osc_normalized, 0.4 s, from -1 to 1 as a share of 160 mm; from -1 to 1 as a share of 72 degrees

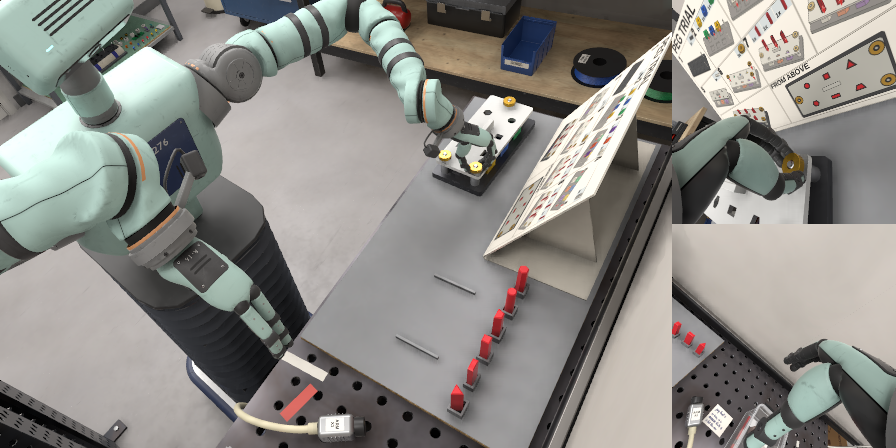R 525 -110 402, 0 0 -100, 100 0 0, 81, tips 13 -10 103, 18 89 104, 3 89 105. L 455 467 78, -1 0 -100, -72 -69 1, 18, tips 15 -25 104, 17 -57 105, 3 -54 104. Base. Camera 823 -190 866, -51 38 -78, 75 64 -18

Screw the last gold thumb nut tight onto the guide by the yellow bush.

[0.000, 0.000, 0.000, 0.000, 0.000, 0.000, -1.00, 0.000, 0.000, 0.000, 0.000, 0.000, 0.000, 0.000, 0.000, 0.000, 0.005, 0.001, -0.005, -0.002, 0.006, -0.596, 0.96, 0.000, -0.024, -0.013, 0.000, 0.023, -0.010, 0.002, 0.006, -0.004, 0.000, 0.000, 0.000]
